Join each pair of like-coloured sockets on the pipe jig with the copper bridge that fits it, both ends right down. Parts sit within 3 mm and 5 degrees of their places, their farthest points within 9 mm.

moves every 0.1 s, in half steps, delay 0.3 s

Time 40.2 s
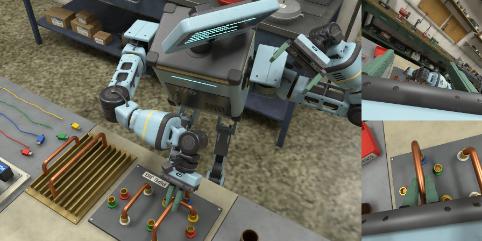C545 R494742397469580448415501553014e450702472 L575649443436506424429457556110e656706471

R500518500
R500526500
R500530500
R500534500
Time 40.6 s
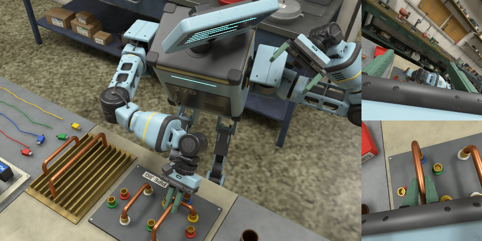C545 R494744398468579448415501553014e450703472 L575648443436506424429457556110e656706471

R498536500
R498536500
hold
hold
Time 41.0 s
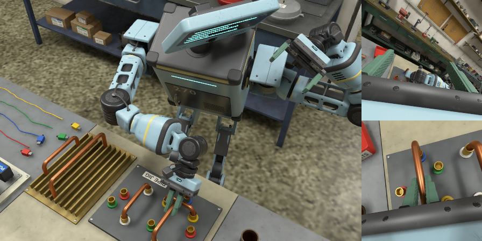C545 R494748397468579448415501553015e450706472 L575648443436506424429457556110e656706471

hold
R498520502
R498508502
R500504502
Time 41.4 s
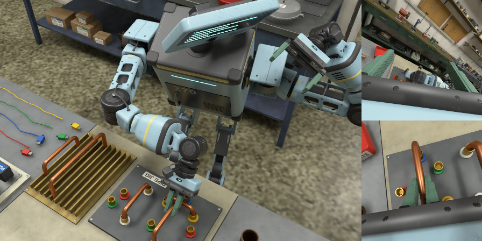C545 R494748397468579447415501553014e450706472 L575648444436506424429457556110e656706471

R498502502504500500520
hold
hold
hold
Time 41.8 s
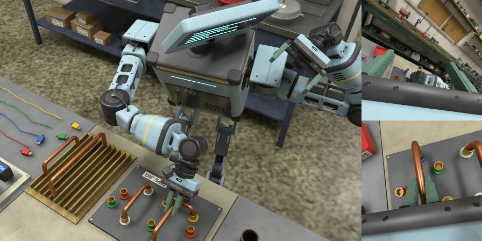C545 R494748397468579447415501553015e450706472 L575649443436506424429457556110e656706471

hold
hold
R502482500
R498462500
R487446507
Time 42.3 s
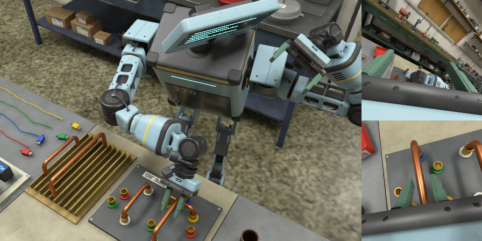C545 R494748398468579448415501553034e450706472 L575648443436506424429457556110e656706471

R470442519
R443458535
R422482549502500500500
R409496556
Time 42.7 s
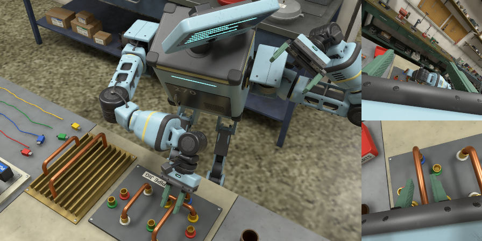C545 R493741398468580448415500553034e449702472 L575649443436506424429457556110e656706471

R403500559e398496545
R403502561
R403502561502500500500
R403502561
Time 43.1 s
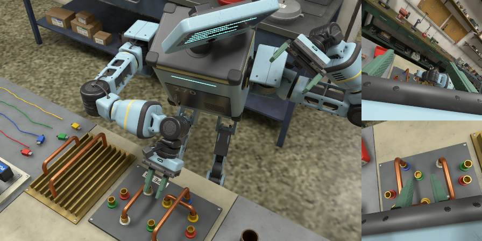C545 R478735408468580449415500553034e432700477 L575649443436506424429457556110e656706471

R401502559
R403502559502500500500
R403500561
R403500561502500500500e430500594
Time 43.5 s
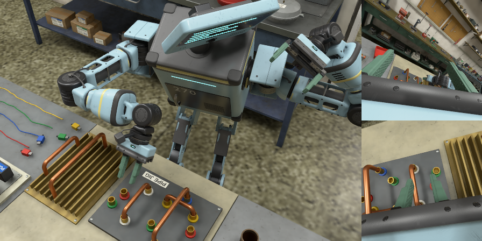C545 R457735421468580449415500553034e411700490 L575648443436506424429457556110e656706471

R403500561
R403500561502500500500
R403500559
R403500559502502500500
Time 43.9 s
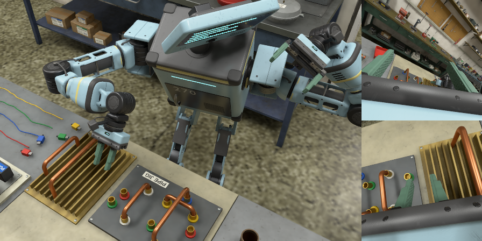C545 R436736434469580449415500553034e394702509 L575648443436506424429457556110e656706471

R405502561
R407512558502500500500
R412522554
R431532542
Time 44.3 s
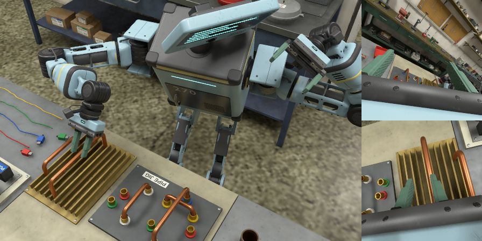C545 R416735447469581450415500553034e384703532 L575649443436506424429457556110e656706471

R454536528
R479526514
hold
R500500500
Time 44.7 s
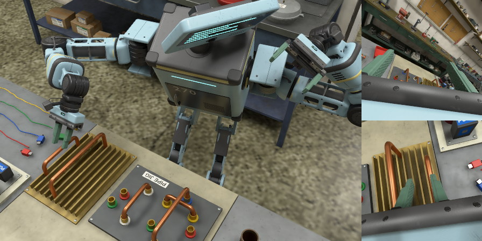C545 R398740459469582451415500553034e381705554 L575648443436506424429457556110e656706471

hold
R500500498
R500508500
R500516500502500502500
R500528502
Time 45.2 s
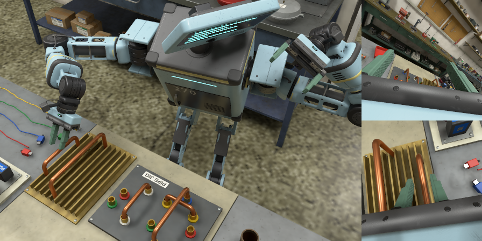C545 R395743461469582451415500553034e381706557 L575649443436506424429457556110e656706471

R500534500e500500500
R500530500
R500520500
hold
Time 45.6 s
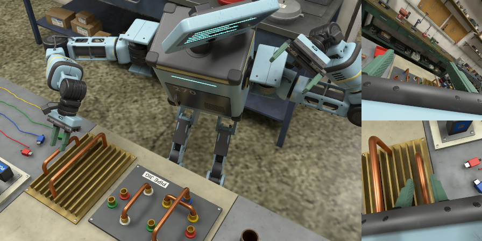C545 R395746461469582452415499553034e381707557 L575649443436506424429457556110e656706471

R500504500
hold
R500500500500502500466
hold
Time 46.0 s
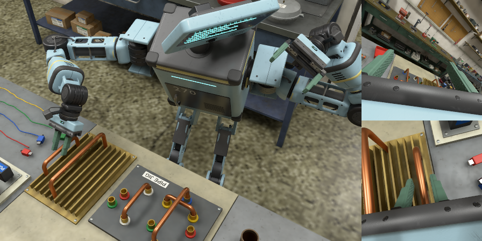C545 R395751461469582452415499553034e381707557 L575649443436506424429457556110e656706471

R500500500500500500500
hold
hold
hold
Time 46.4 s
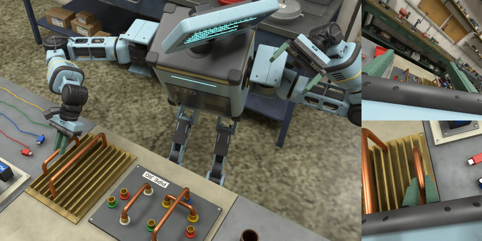C545 R395751461468582452416499553014e381707557 L575649443436506424429457556110e656706471

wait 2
R500472500
R502442500
R509410493500496500500
R517396486500490500500
R532396473498480500500
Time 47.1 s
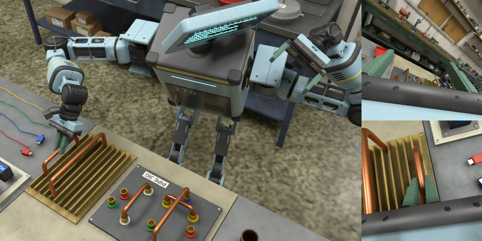C545 R395749461468582452415499553014e381707557 L575649443436506424429457556110e656706471

R547408462498470500500e500470456
R556436455500464500500
R560462451500462500500
R560484449500462500500
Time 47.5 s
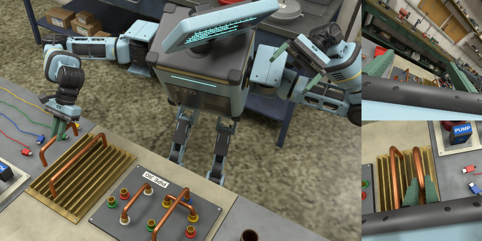C545 R399729458473582449411499546014e381702552 L575648443436506424429457556110e656706471

R560494449498460500500
R562500450498460500500
R562500452500462500500
R562500452500462500500e512496453
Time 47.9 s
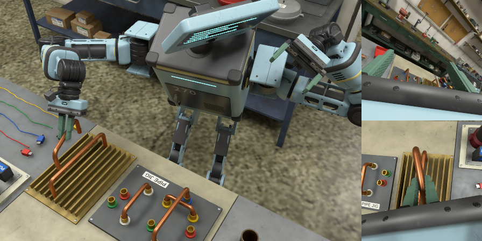C545 R411719447488582444402499520014e382699541 L575649443436506424429457556110e656706471

R562500452500460500500
R562498452500460500500
R562500452500462498500
R560498453498462498500
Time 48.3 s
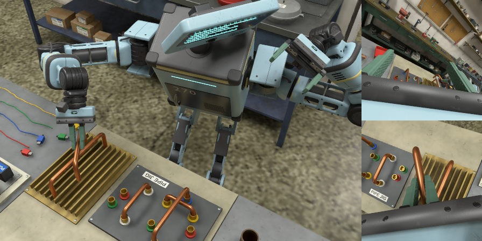C545 R424720436505582443400499491014e384699530 L575649443436506424429457556110e656706471

R560498455498460500500
R560498455500460500500
R560502455500462500500
R560512457500462500500
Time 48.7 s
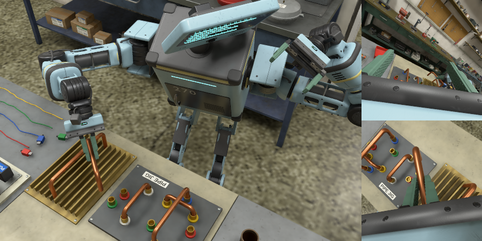C545 R436720427520582446406500466014e389699518 L575649443436506424429457556110e656706471

R560526457500462500500
R558552457500462500500e542522448
R555574459498464500500
R545580466498470500500
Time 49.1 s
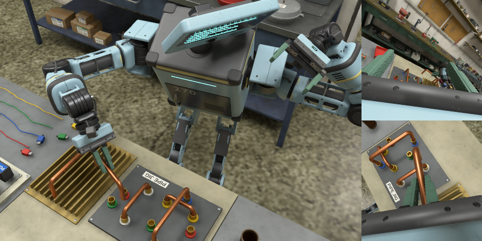C545 R451721416537582456423500437014e397701505 L575649443436506424429457556110e656706471

R536566473500478500500
R519538486500488500500
hold
hold
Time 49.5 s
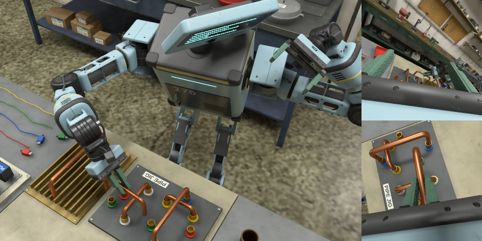C545 R462735407547581466442500419014e406708494 L575649443436506424429457556110e657706472

R498496502500500500500
R500498500
R502504498
R502508498500498500500
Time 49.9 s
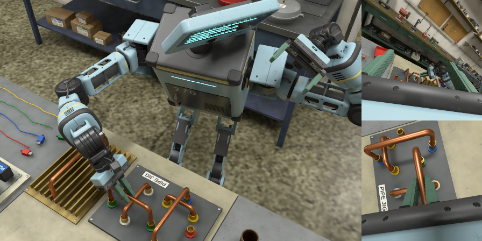C545 R465740405549581469446500416014e409710492 L575648443436506424429457556110e656706472

R500510500
R500510500
R500512502
R500514502
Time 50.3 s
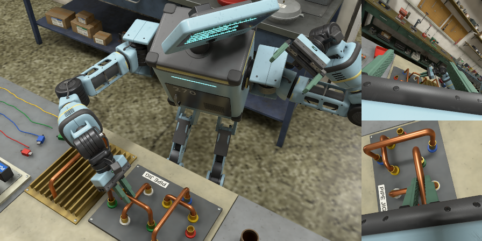C545 R465741405549582470447500415014e409711491 L575649443436506424429457556110e656706472

R500518500
R498524500500500500500
R500530500
R498536500
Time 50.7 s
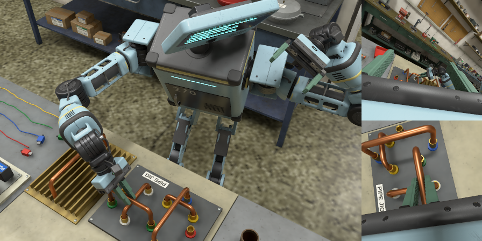C545 R465743405550581469447500415014e409712492 L575649443436506424429457556110e656706472

R498540500
R498540500
R498534500
hold
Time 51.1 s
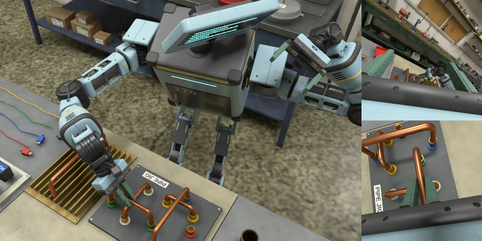C545 R465746405550580468447500415015e408714492 L575648443436506424429457556110e656706471

hold
R498520500
R498506500
R498502500
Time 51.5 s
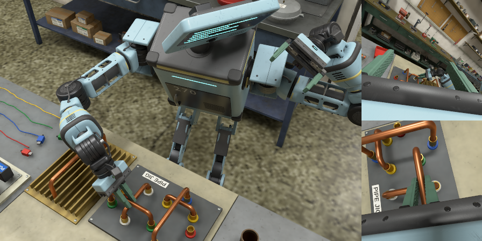C545 R465747405551580468447499415014e408715492 L575648444436506424429457556110e656706471

R498502500502500504520
hold
R500498502502500502500
hold
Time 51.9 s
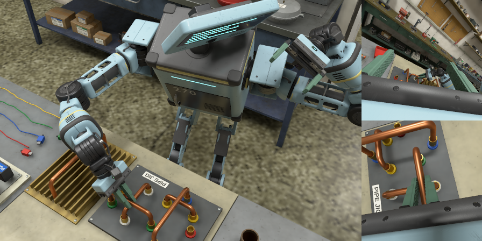C545 R465747405551580469447500415015e408715492 L575649443436506424429457556110e656706472

hold
hold
R494482505500506500500
R485462511500514500500
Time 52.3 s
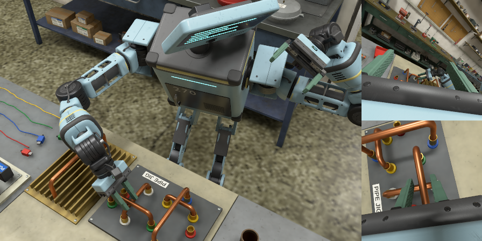C545 R465747405550581469447500415034e408714492 L575648443436506424429457556110e656706472

R474446520500526500500
R464446529500534500500
R459462534500536500500
R457484534500538500500
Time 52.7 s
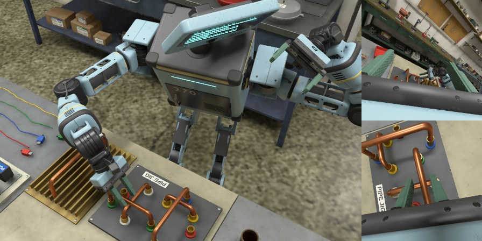C545 R463742407547581466441500419034e407712494 L575649443436506424429457556110e656706472

R457498534500540500500
R457500534500540500500e468486545
R457500534500538500500e468486549
R457500536500538498500
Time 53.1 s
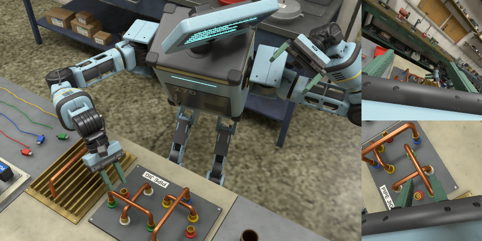C545 R454735414536581454421500439034e398708503 L575649443436506424429457556110e656706472

R455502536500540498500
R455502536502540500500
R457500536502538500500
R457500536500538500500
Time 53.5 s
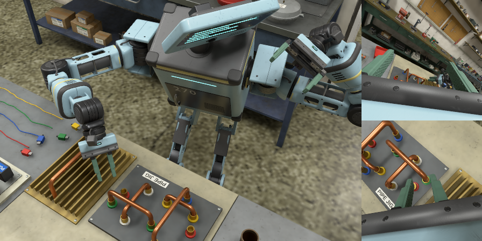C545 R445735422521581445407500464034e391705513 L575649443436506424429457556110e656706471

R455500538500540500500
R455500538500540500500
R455500538500540500500
R455500538500540500500
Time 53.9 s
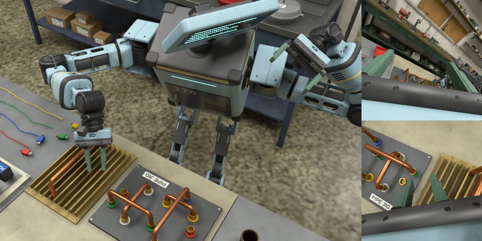C545 R435735430504581442400500493034e388705521 L575649443436506424429457556110e656706471

R455500538502538500500e490490527
R455502540502538500500
R457502540500538500500
R461502538500536500500
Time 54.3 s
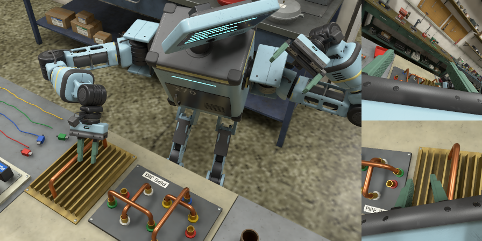C545 R425735438487581443403500522034e385704527 L575649443436506424429457556110e656706471

R468510527500528500500
R479518518502520500500
R489514509
hold
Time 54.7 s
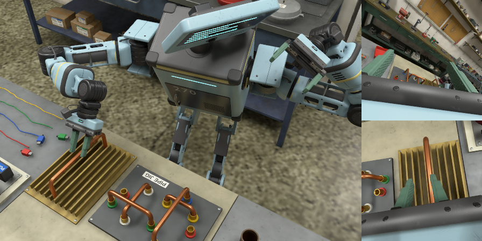C545 R417735446472581448412500548034e384703532 L575649443436506424429457556110e656706471

hold
hold
R500508500500500502500
R500516502
R500528502
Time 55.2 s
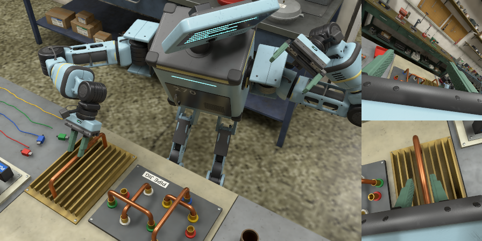C545 R415738448469582451415500553034e383704534 L575649443436506424429457556110e656706471

R500532500
R500530500
R500520500
R500510500
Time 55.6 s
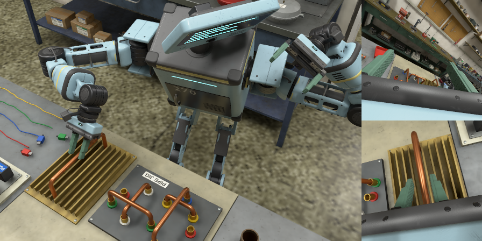C545 R415742448469581451415499553034e383706534 L575649443436506424429457556110e656706471

hold
hold
R500500500500500500466
hold
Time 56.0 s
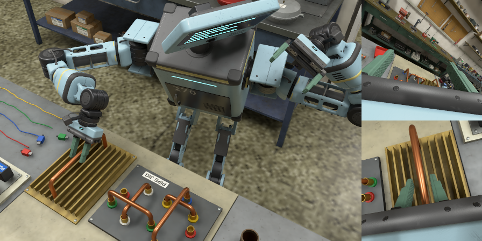C545 R415746448468581451415499553034e383708534 L575649443436506424429457556110e656706471

hold
hold
hold
hold
hold
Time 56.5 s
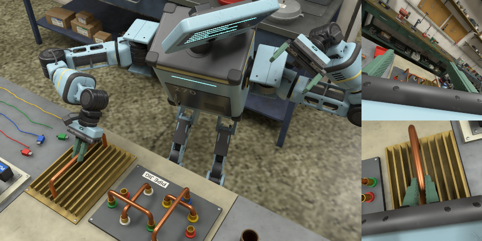C545 R415746448468581451415499553014e383708534 L575649443436506424429457556110e656706471

hold
R500474500
R500444500e500470498
R506414495500496500500
R517398490500490500500
R532400481498480500500
R546414472498472500500
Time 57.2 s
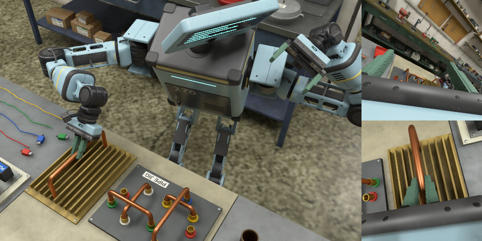C545 R415740448469581451415499553014e383705534 L575648443436506424429457556110e656706471

R555446463500466500500
R561472461500462500500
R563492460500460500500
R563496462498460500500e513494469
